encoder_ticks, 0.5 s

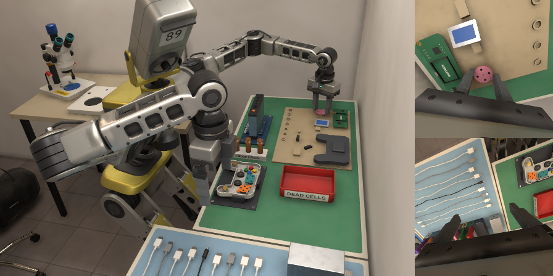R joints 158 60 -131 105 -56 103 -143, 354 -317 247, 0 0 -100, 0 100 0, 110. L joints 103 66 -107 81 -84 86 -102, 471 435 26, 0 0 -100, -90 44 0, 43. Torso joints 278. Base. Camera 607 -848 738, -37 75 -54, 92 39 -9
3848,2728,559,3239,1411,3225,423,110,3217,2795,827,2964,1096,3021,886,43,278,0,0,2048

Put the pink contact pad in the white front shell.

3848,2729,559,3240,1411,3225,423,110,3246,2798,843,2992,1099,3062,912,38,278,0,0,2048
